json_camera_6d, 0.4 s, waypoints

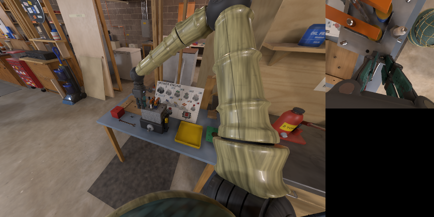R -151 -21 789, 0 79 62, -27 59 -76, 21. Base. Head -32 38. Camera 683, 0 -79 -62
{"arm": {"position": [-0.151, -0.021, 0.789], "rotation": [0.962, 0.167, -0.215, -0.272, 0.593, -0.758], "gripper": 0.021}, "base": [0.000, 0.000, 0.000], "head": [-0.560, 0.663]}

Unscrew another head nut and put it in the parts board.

{"arm": {"position": [-0.142, -0.029, 0.798], "rotation": [0.371, 0.574, -0.730, -0.929, 0.228, -0.293], "gripper": 0.021}, "base": [0.000, 0.000, 0.001], "head": [-0.557, 0.662]}
